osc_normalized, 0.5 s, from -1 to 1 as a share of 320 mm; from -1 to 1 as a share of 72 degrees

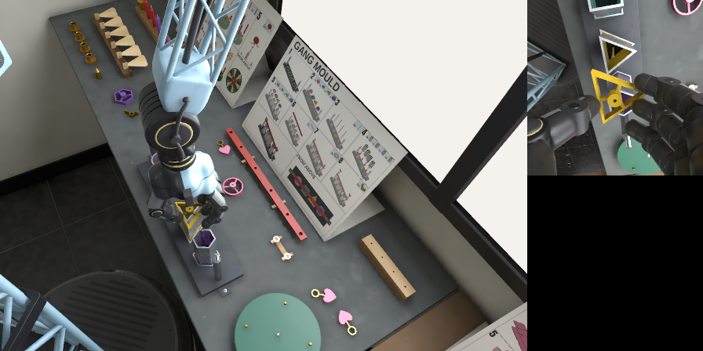R 212 -313 168, -1 -4 -100, 53 -85 3, 35, tips 0 -29 175, 30 29 178, 0 29 178, -30 24 177. Camera -172 -514 905, 57 9 -82, 23 -97 6

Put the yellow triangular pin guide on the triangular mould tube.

[0.081, 0.057, -0.017, 0.000, -0.001, 0.006, 0.73, 0.000, 0.000, 0.000, 0.000, 0.000, 0.000, 0.000, 0.000, 0.000, 0.000, 0.000, 0.000]
